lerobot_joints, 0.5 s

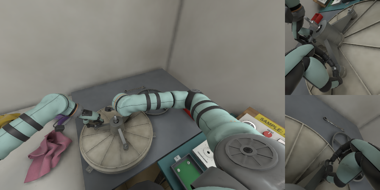R joints 58 48 -60 115 85 -137 161, 474 -193 69, 1 -1 -100, 75 -66 1, 4, tips 15 27 90, 16 49 92, 6 38 53. L joints 66 30 -57 80 117 -80 -27, 477 -10 68, -1 -1 -100, 21 98 -1, 4, tips 15 -26 91, 15 -49 93, 6 -38 53. Torso joints 277. Base. Head -30 38. Camera 116 -44 561, 62 -39 -68, -49 -87 4
{"right_j1.pos": 57.7, "right_j2.pos": 47.7, "right_j3.pos": -60.4, "right_j4.pos": 114.7, "right_j5.pos": 85.3, "right_j6.pos": -137.4, "right_j7.pos": 160.8, "right_grip.pos": 5, "right_thumb_x.pos": 14.7, "right_thumb_y.pos": 26.7, "right_thumb_z.pos": 90.4, "right_index_x.pos": 15.6, "right_index_y.pos": 49.1, "right_index_z.pos": 92.2, "right_middle_x.pos": 5.6, "right_middle_y.pos": 38.0, "right_middle_z.pos": 52.8, "left_j1.pos": 66.3, "left_j2.pos": 29.7, "left_j3.pos": -56.7, "left_j4.pos": 79.6, "left_j5.pos": 116.7, "left_j6.pos": -80.3, "left_j7.pos": -27.1, "left_grip.pos": 6, "left_thumb_x.pos": 15.5, "left_thumb_y.pos": -26.3, "left_thumb_z.pos": 90.7, "left_index_x.pos": 15.1, "left_index_y.pos": -49.0, "left_index_z.pos": 92.6, "left_middle_x.pos": 5.6, "left_middle_y.pos": -37.7, "left_middle_z.pos": 53.1, "t1.pos": 277.1, "forward.pos": 0.0, "left.pos": 0.0, "turn_left.pos": 0.0, "pan.pos": -29.6, "tilt.pos": 38.2}

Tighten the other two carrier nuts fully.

{"right_j1.pos": 57.6, "right_j2.pos": 47.6, "right_j3.pos": -60.5, "right_j4.pos": 114.6, "right_j5.pos": 85.2, "right_j6.pos": -137.5, "right_j7.pos": 161.0, "right_grip.pos": 16, "right_thumb_x.pos": 14.3, "right_thumb_y.pos": 21.4, "right_thumb_z.pos": 90.4, "right_index_x.pos": 14.4, "right_index_y.pos": 55.7, "right_index_z.pos": 91.2, "right_middle_x.pos": 5.6, "right_middle_y.pos": 36.0, "right_middle_z.pos": 58.9, "left_j1.pos": 66.2, "left_j2.pos": 29.8, "left_j3.pos": -56.7, "left_j4.pos": 79.7, "left_j5.pos": 116.5, "left_j6.pos": -80.3, "left_j7.pos": -27.0, "left_grip.pos": 16, "left_thumb_x.pos": 14.5, "left_thumb_y.pos": -22.0, "left_thumb_z.pos": 90.7, "left_index_x.pos": 14.1, "left_index_y.pos": -58.2, "left_index_z.pos": 91.6, "left_middle_x.pos": 5.6, "left_middle_y.pos": -37.7, "left_middle_z.pos": 58.3, "t1.pos": 277.1, "forward.pos": 0.0, "left.pos": 0.1, "turn_left.pos": 0.0, "pan.pos": -29.7, "tilt.pos": 38.1}
